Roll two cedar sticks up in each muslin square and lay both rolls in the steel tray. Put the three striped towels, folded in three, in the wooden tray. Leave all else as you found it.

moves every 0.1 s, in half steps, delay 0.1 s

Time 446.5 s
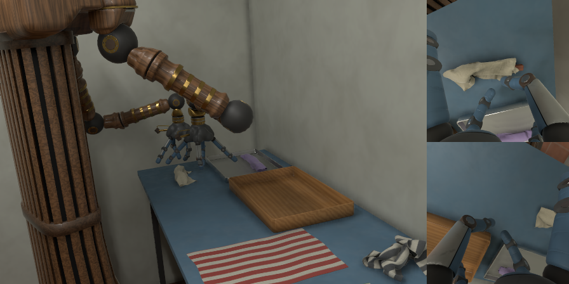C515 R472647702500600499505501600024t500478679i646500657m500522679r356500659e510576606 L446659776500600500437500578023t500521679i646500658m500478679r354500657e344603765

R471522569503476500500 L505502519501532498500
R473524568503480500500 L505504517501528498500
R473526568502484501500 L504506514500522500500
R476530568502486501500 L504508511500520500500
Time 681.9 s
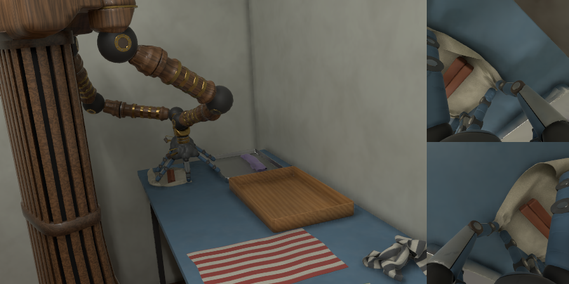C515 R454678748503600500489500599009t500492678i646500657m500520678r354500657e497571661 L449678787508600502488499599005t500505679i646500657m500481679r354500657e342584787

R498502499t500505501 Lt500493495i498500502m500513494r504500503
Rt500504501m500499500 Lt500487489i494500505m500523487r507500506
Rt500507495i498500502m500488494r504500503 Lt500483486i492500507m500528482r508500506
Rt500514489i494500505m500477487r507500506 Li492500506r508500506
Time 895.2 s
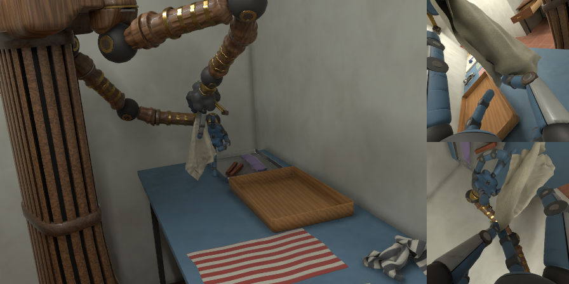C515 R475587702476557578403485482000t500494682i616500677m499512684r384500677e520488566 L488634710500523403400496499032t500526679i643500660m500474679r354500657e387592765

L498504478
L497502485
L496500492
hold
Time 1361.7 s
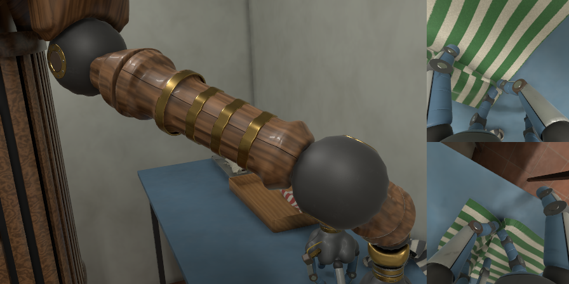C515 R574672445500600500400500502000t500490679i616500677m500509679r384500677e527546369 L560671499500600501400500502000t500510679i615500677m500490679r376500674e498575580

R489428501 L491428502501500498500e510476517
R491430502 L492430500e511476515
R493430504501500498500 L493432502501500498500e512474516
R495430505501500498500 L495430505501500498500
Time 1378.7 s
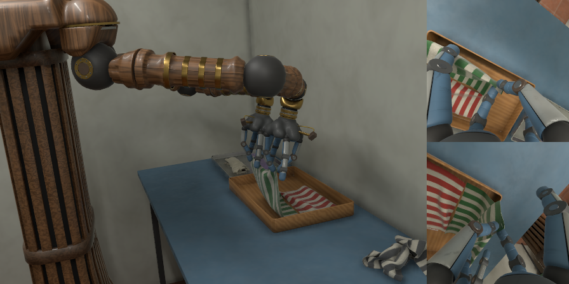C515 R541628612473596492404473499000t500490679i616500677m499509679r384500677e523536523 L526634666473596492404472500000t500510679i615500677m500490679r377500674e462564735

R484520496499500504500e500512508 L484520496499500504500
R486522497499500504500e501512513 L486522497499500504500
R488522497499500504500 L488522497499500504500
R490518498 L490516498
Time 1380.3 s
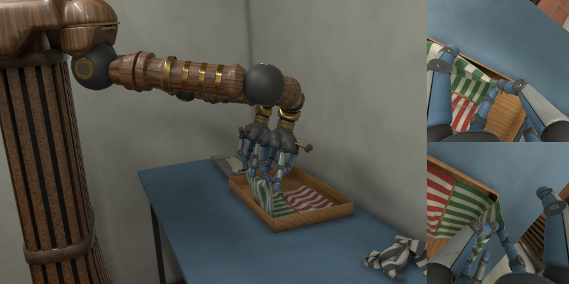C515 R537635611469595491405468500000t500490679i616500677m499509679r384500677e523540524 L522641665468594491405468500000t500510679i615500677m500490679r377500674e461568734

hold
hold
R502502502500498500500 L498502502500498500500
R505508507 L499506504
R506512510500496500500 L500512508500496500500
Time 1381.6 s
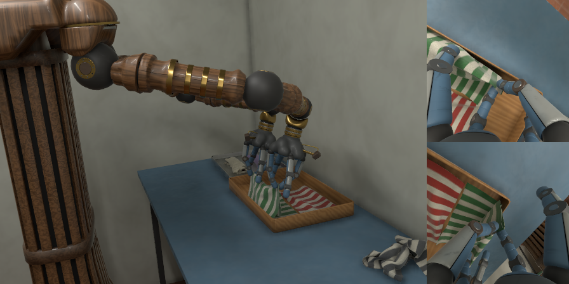C515 R545645616468594489406467495000t500490679i616500677m499509679r384500677e523546534 L527650669468594489406467496000t500510679i615500677m500490679r377500675e462571732

R516518504e500508525 L516514504
R516516504 L516516504500498500500
R518514504 L516516504
R515516506500498500500 L516514504
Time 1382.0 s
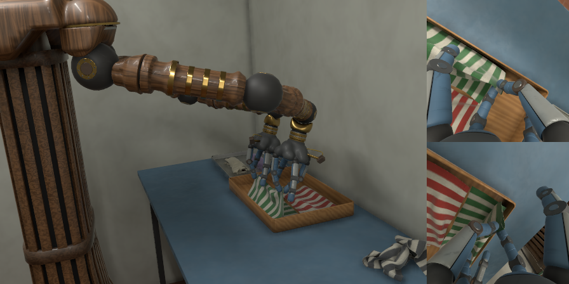C515 R550649617467594489406467495000t500490679i616500677m499509679r384500677e523548538 L532655670467594488406466495000t500510679i615500677m500490679r377500675e464571729

R515518506 L515514506
R516518504 L515514506
R516516504 L514514503
R516516504 L514514503
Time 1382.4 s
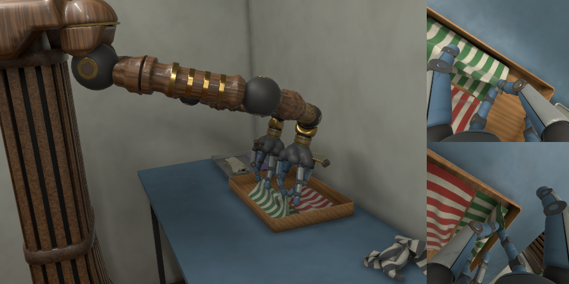C515 R553653619467594488406466495000t500490679i616500677m499509679r384500677e523551543 L535658671467594488406467495000t500510679i615500677m500490679r377500675e466572726

R516516504 L516512504
R516516504 L516512502
R516516504 L516512504
R516518502500498498500 L516512504500498498500
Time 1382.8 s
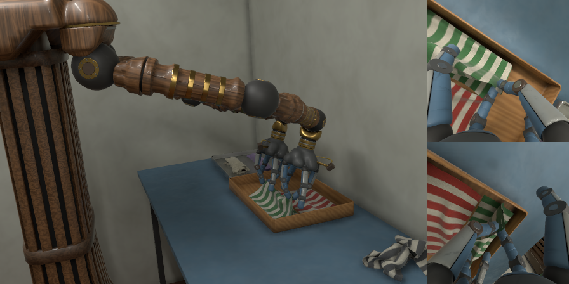C515 R557657620467594488406466495000t500490679i616500677m499509679r384500677e522554548 L539661672467594488406466495000t500510679i615500677m500490679r377500675e468572722

R516516504 L514510501
R516516504 L514510503
R516516502e496512544 L513512505
R516516504e494510546 L514512503
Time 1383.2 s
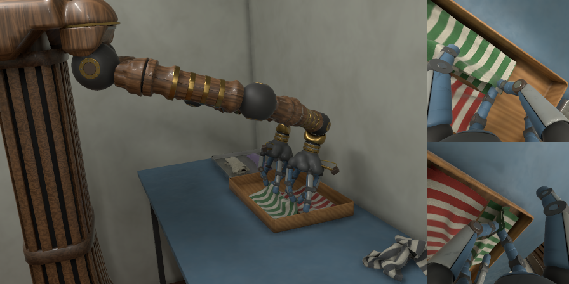C515 R562661621467594488406466494000t500490679i616500677m499509679r384500677e521556555 L543664673468594488406467495000t500510679i615500677m500490679r377500675e470573719

R518516504e491514547 L516510502502498500500
R516516504 L518510502
R516516502 L518510502
R516516502 L518510504500502498500
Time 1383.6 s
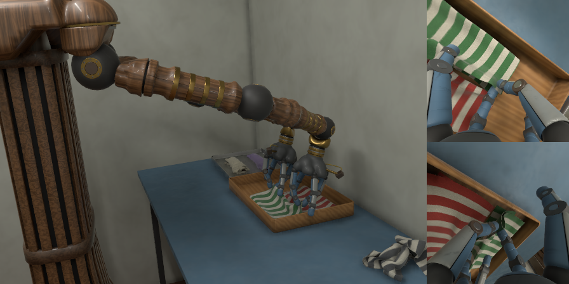C515 R567666622467594488406466494000t500490679i616500677m499509679r384500677e519558562 L548667674467594488406466494000t500510679i615500677m500490679r377500675e474572714

R516514502 L518510502
R512510501 L514506503
R506506499 L508504502
R500502498 L504502501
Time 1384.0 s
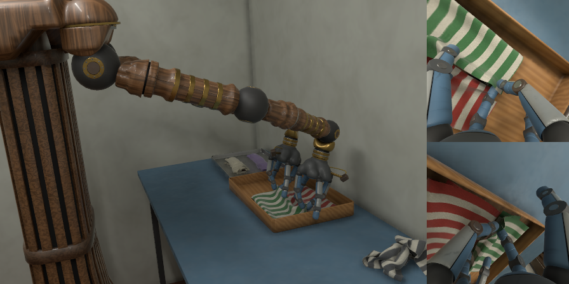C515 R570669622467594488406467494000t500490679i616500677m499509679r384500677e517561569 L551669675467594488406466494000t500510679i615500677m500490679r377500675e477572709

hold
hold
hold
hold
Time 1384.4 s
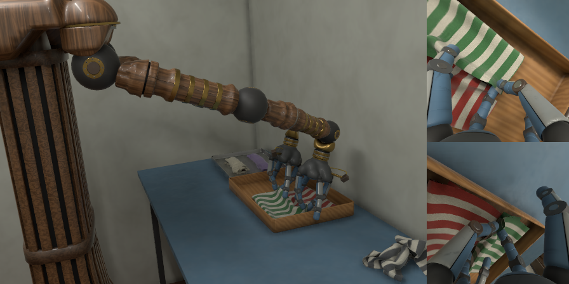C515 R570669622468594488406467494000t500490679i616500677m499509679r384500677e517561569 L551669675468594488406467494000t500510679i615500677m500490679r377500675e477572709

hold
R495496497
hold
hold
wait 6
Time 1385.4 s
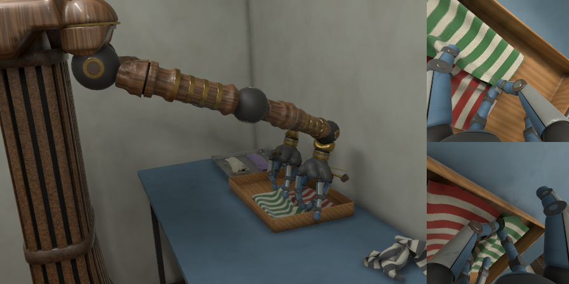C515 R570669622468594488406467494000t500490679i616500677m499509679r384500677e517561569 L551669675468594488406467494000t500510679i615500677m500490679r377500675e477572709

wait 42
R497496497t500520487i501500500m501470479 L498496500t500479486i501500500m500530479r497500498
R498496498t500511492i509500496m501481486r491500496 L500496500500500498500t500489491i509500496m500519486r491500494
R498496500500502498500t500496498i520500489m501501496r480500489 L500496498t500504497i520500489m500499495r483500488
R496496499t500486500i518500489m501514499r478500486 L500496498500500498500t500515501i524500485m500486500r477500482
R498494498501500496500t500485502i516500489m501517501r480500486 Lt500516502i520500486m500484502
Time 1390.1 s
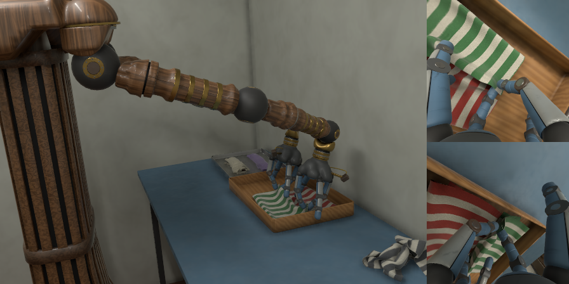C515 R570668622469594489405468495007t500485677i632500668m500512676r367500668e517560568 L552669675469594489405468494008t500515677i634500667m500488676r366500667e477572709

Rt500489502i514500489r487500490 L500496500501500496500i512500490m500486503e510494494
R498496498502500498500t500497500m500506501 Lt500503500m500495501r491500493
R498496498 L500496500500502498500r492500493
R498496498500500498500 Lt500499500r496500496
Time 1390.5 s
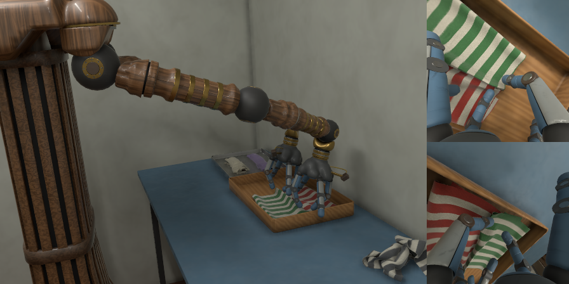C515 R571668623470595490405469494031t500475679i646500658m500525678r354500658e518560566 L553669675470595489405470495031t500526679i642500661m500475679r355500658e477571710

Li503500497
Li503500497
Li503500497
Li503500497
Li503500497
L496496499i503500497
Li503500497
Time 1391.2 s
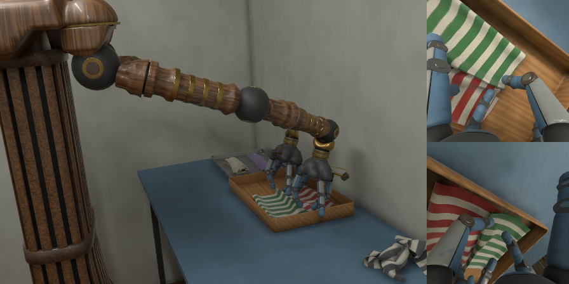C515 R571668623471595489405470494031t500475678i646500658m500525678r354500658e518560566 L553669675470595489405470495030t500525679i639500664m500475679r354500657e477571710

hold
Li505500496
Li506500495
hold
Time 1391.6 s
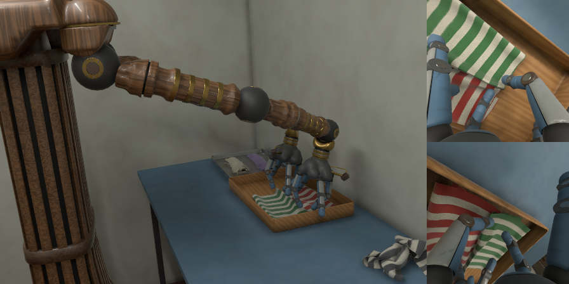C515 R571668623471595489405470494031t500475678i646500658m500525678r354500658e518560566 L553669675470595489405470495030t500525679i639500664m500475679r354500657e477571710

R498496498500502498500 L500496500500500498500i505500496
R502494498501502496500 L504496501503500495500i505500496
R508494500504500493500 L512494503504500491500i505500496
R512492503505502489500 L518492502503502488500i503500497
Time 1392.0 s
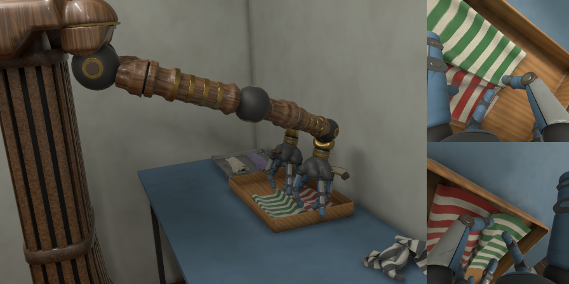C515 R572668623474596491404473494031t500475678i646500657m500525678r354500658e519559564 L554668676474596491404473495030t500525679i644500660m500475679r354500657e476570712

R514488501505504487500 L520488503503504486500
R512484501505502487500e508484481 L518484504505502487500
R509478498505502487500 L512478503505502489500
R504472499504502491500 L503474503502502490500
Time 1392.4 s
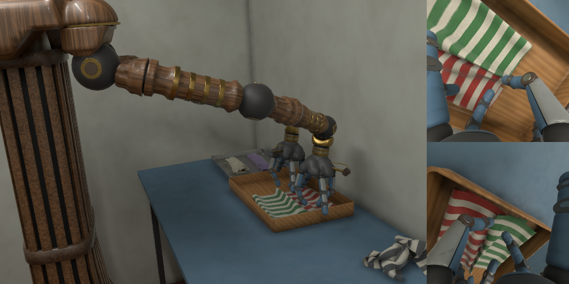C515 R576665624483598494402483496031t500475678i646500657m500525678r354500658e521555556 L559665677483598495402483496030t500525679i646500658m500475679r354500657e475569715

R501470496502500492500 L500472502502500492500
R498470498502500492500 L500470502502500492500e499484514
R495472495504502493500 L497470503502502492500
R492472492504502493500 L492470500502502492500
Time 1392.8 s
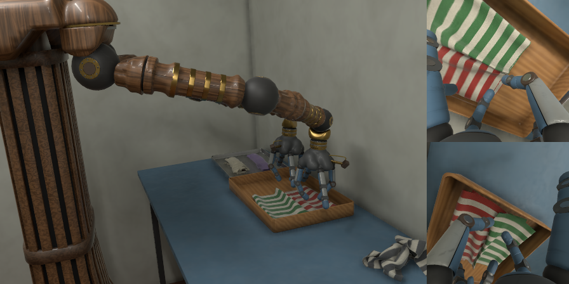C515 R576659623489599496401489496031t500475678i646500657m500525678r354500658e523550548 L560659678489599496401489497030t500525679i646500658m500475679r354500657e473566721

R488474489501502494500 L486474499501500494500
R482476488501502494500 L484476498501502494500
R480476489503502495500 L484476500501502494500
R480476489503502495500e502480472 L482476498501502494500
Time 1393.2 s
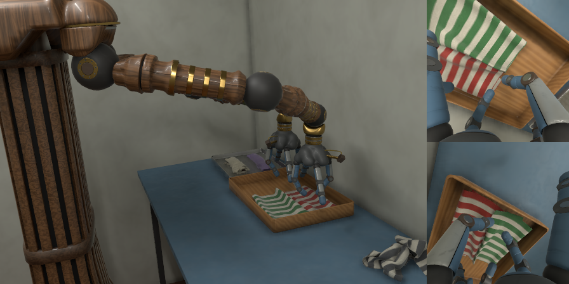C515 R573653621495600498400495498031t500475678i646500657m500525678r354500658e524546539 L557654678494600498400494498030t500525679i646500658m500475679r354500657e469565727

R482478488501500494500e501482476 L482476498504502493500
R482478488501500494500e500488475 L482478498504502493500
R480478487503502495500e501488478 L482478500501502494500
R480478489503502495500e501488480 L482476500501502494500
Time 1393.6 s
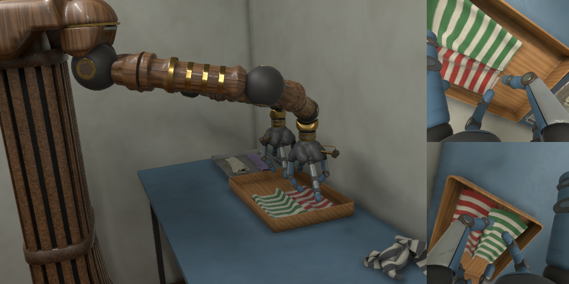C515 R570649619500600500400500499031t500475678i646500657m500525678r354500658e524541531 L554649678500600500400500499030t500525679i646500658m500475679r354500657e465564732

R484480490501502494500 L484480498501502496500
R488484491501502496500 L488484497501500496500
R493490494 L492490498
L496496499
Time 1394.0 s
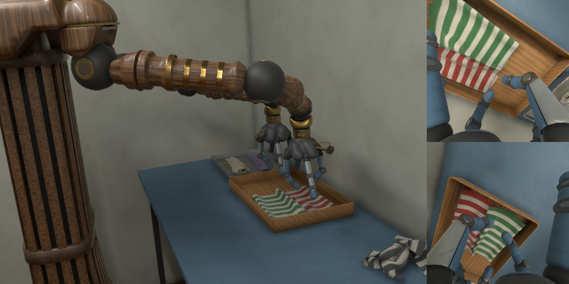C515 R567646617503600501400503500031t500475678i646500657m500525678r354500658e524539527 L551645677503600501400503500030t500525679i646500658m500475679r354500657e463563735

R496498499
hold
hold
B500498501
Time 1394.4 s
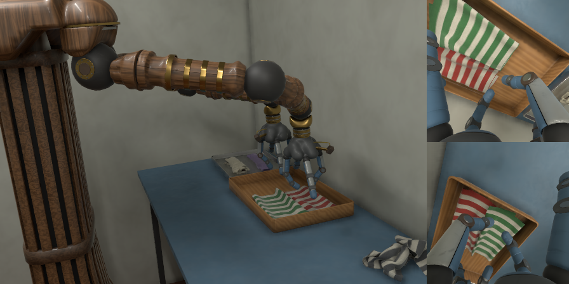C515 R567646617503600501400503500031t500475678i646500657m500525678r354500658e524539527 L551646678503600501400503500030t500525679i646500658m500475679r354500657e463563735

B499492505
B497482510
B496473514
B496464518
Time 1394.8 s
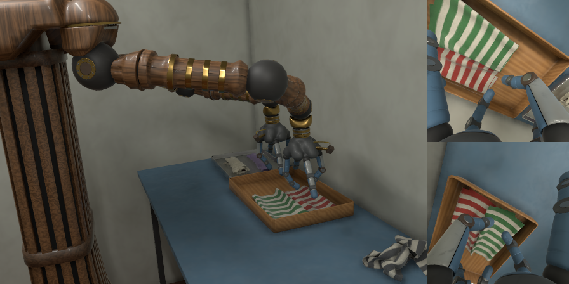C515 R567646616503600500400503497031t500475678i646500657m500525678r354500658e527538524 L549646676503600500400503497030t500525679i646500658m500475679r354500657e459563730

B495456523
B494450527
B493445529
B493441531
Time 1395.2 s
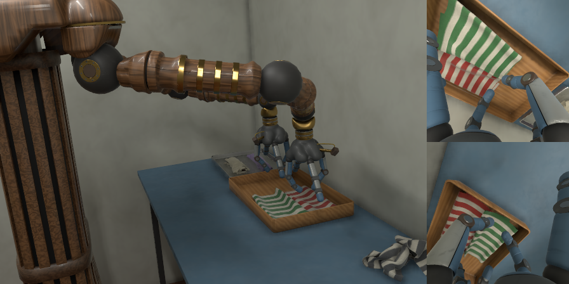C515 R568646608503600501401503489031t500475678i646500657m500525678r354500658e535539514 L546645666503600501401503489030t500525679i646500658m500475679r354500657e452563714

B493438534
B493436535
B493435534
B493436534
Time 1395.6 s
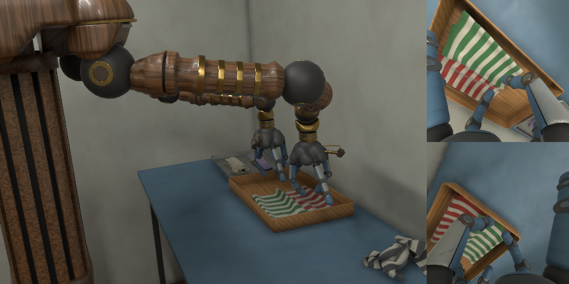C515 R570645599503600501402503478031t500475678i646500657m500525678r354500658e547539502 L542645655503600501402503478030t500525679i646500658m500475679r354500657e443563693

B493439533
B493442531
B494447528
B495454525
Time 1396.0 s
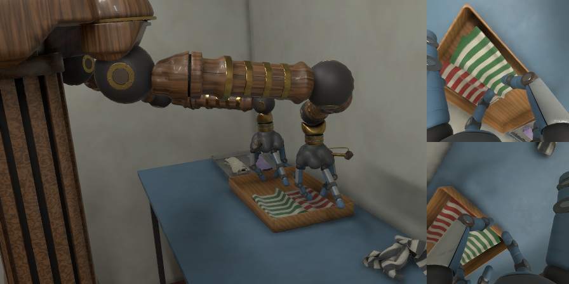C515 R573646591502600502405503469031t500475678i646500657m500525678r354500658e559539493 L539645644503600502405503469030t500525679i646500658m500475679r354500657e437563672

B495461521
B496469517
B497477512
B498486507
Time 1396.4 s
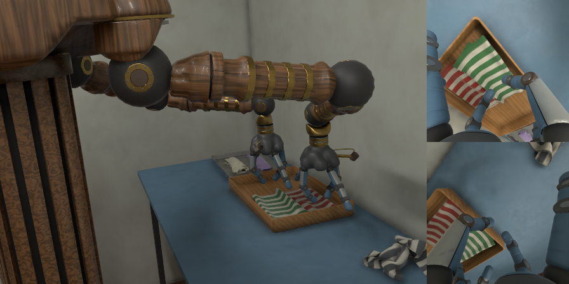C515 R575646587502600502407503464031t500475678i646500657m500525678r354500658e567539488 L538645638503600502407503464030t500525679i646500658m500475679r354500657e435563660

hold
hold
B500500500
hold
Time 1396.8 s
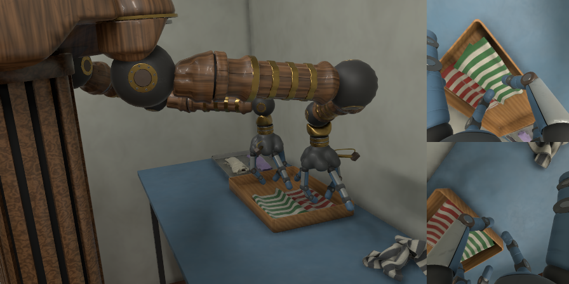C515 R575646587502600502407503463031t500475678i646500657m500525678r354500658e567539488 L538646638503600502407503463030t500525679i646500658m500475679r354500657e434563659

hold
hold
hold
hold
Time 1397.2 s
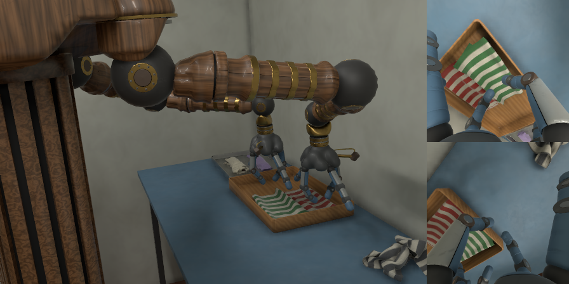C515 R575646587502600502407503463031t500475678i646500657m500525678r354500658e567538487 L538645637503600502407503463030t500525679i646500658m500475679r354500657e434563659

R507498486500502500500t500493500m500506500
R516500470500506500500m500507500
R528500451500508500500
R536500440499510502500e506500456
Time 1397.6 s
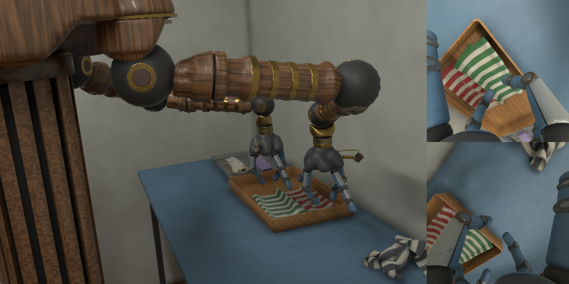C515 R579646581503600501406503467043t500469678i646500657m500531678r354500658e568539482 L538646638503600502407503463030t500525679i646500658m500475679r354500657e434563659

R541500436499512502500e505498453
R540500438499510502500e503504456
R538502437499510502500e502504458
R538502437499512502500e502500458
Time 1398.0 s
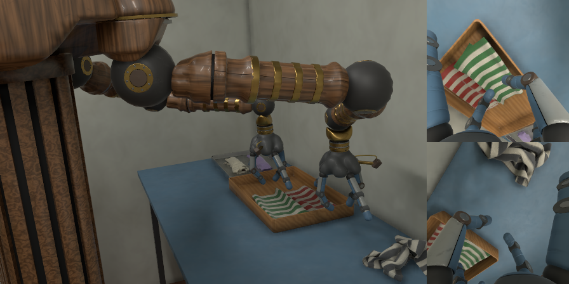C515 R588646567501600501403501475044t500468678i646500657m500532678r354500658e570538470 L538645638503600502407503463030t500525679i646500658m500475679r354500657e434563659

R538500437499512502500e501502460
R540500438499510502500e498506460
R539502439500510500500e499502466
R537504438500512500500
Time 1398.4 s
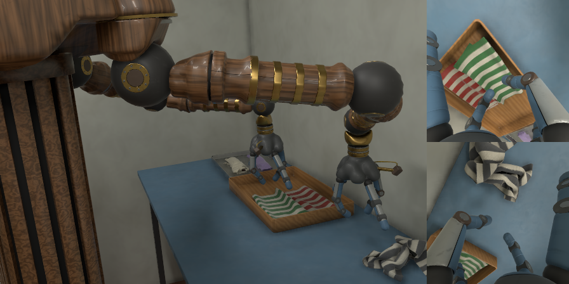C515 R598647551500600501401500485044t500468678i646500657m500532678r354500658e570537459 L538646637503600502407503463030t500525679i646500658m500475679r354500657e434563659

R539504439500512500500
R540504438500512500500
R540506438498514499500e497506476
R540506438498514499500e495504475
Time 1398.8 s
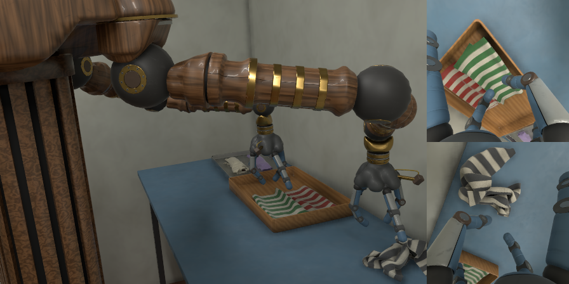C515 R607649539500600500400500494044t500468678i646500657m500532678r354500658e569538449 L538645637503600502407503463030t500525679i646500658m500475679r354500657e434563659

R539506439500512500500e496510478
R539508439500514500500e494512477
R539508439498514499500e495506479
R539508439498512499500e494512481
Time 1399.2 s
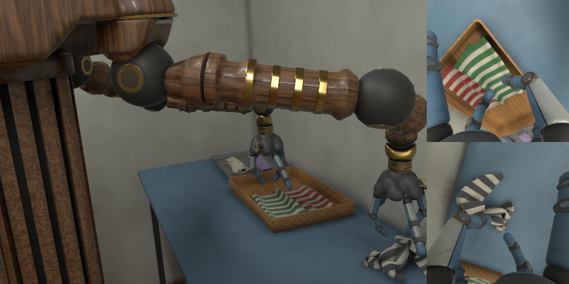C515 R616651525500600500400500504044t500468678i646500657m500532678r354500658e567539442 L538645637503600502407503463030t500525679i646500658m500475679r354500657e434563659

R538512444500512500500e495516487
R539522447500514500500e495518494
R540532452498512499500e497528508
R538538458498512499500e497534515
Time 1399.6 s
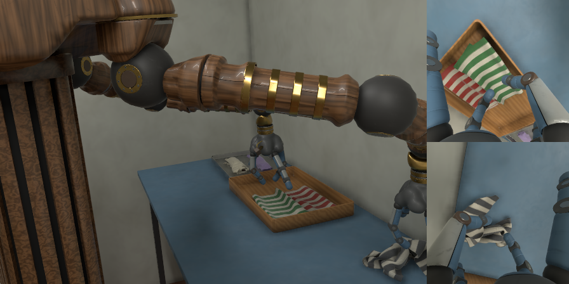C515 R626656513499600500401499514044t500468678i646500657m500532678r354500658e566543438 L538645637503600502407503463030t500525679i646500658m500475679r354500657e434563659

R530534470501510498500e497530515
R519524479501506498500
R508508488499504497500
hold
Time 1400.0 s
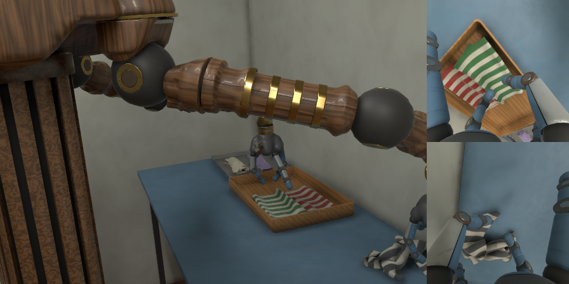C515 R631662508499600501402499519044t500468678i646500657m500532678r354500658e565547439 L538645637503600502407503463030t500525679i646500658m500475679r354500657e434563659

hold
hold
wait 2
R498498503
hold
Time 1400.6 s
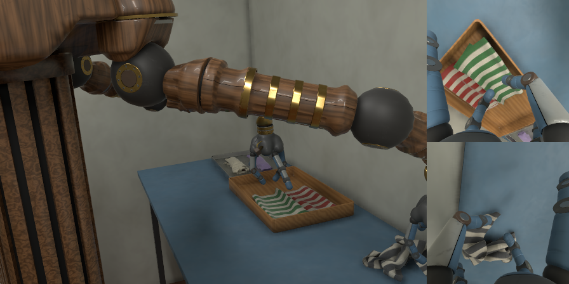C515 R631662508500600500402500519044t500468678i646500657m500532678r354500658e565547439 L538645637503600502407503463030t500525679i646500658m500475679r354500657e434563659

hold
hold
R499502502
R501508503
R502514504
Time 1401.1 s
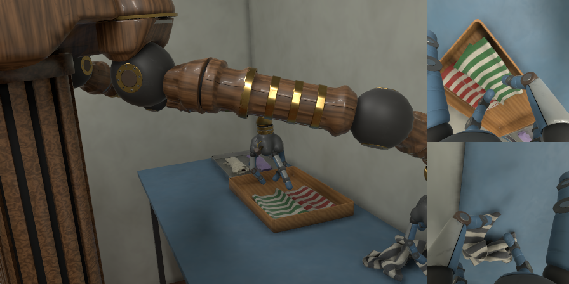C515 R632663508500600500402500519044t500468678i646500657m500532678r354500658e565548440 L538645637503600502407503463030t500525679i646500658m500475679r354500657e434563659

R503518502
R502520504
R503520502
R502520501498498499500
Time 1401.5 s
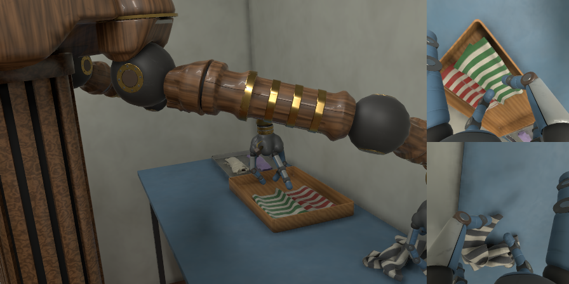C515 R633668509500600500402500519044t500468678i646500657m500532678r354500658e565552443 L538645637503600502407503463030t500525679i646500658m500475679r354500657e434563659

R502520501
R501522503
R499522502
R499520502
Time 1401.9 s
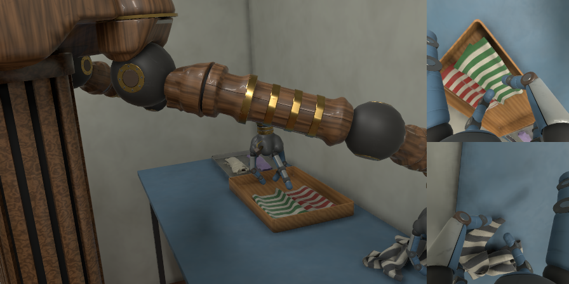C515 R634673509500600500402500519044t500468678i646500657m500532678r354500658e564556446 L538645637503600502407503463030t500525679i646500658m500475679r354500657e434563659

R499518502
R496516502e500512524
R497512501
hold
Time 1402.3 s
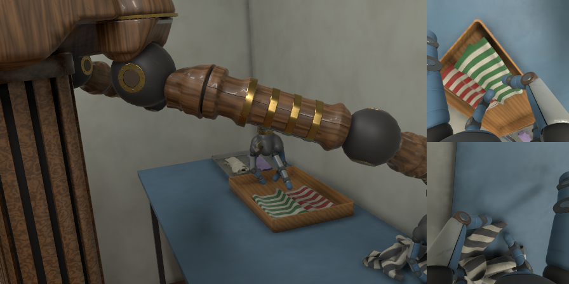C515 R634678510500600500402500519044t500469678i646500657m500532678r354500658e564558449 L538645637503600502407503463030t500525679i646500658m500475679r354500657e434563659

Rt500499501
Rm500500501
Rt500498501
Rt500501501m500499501
Rt500504500m500496500
Rm500495500
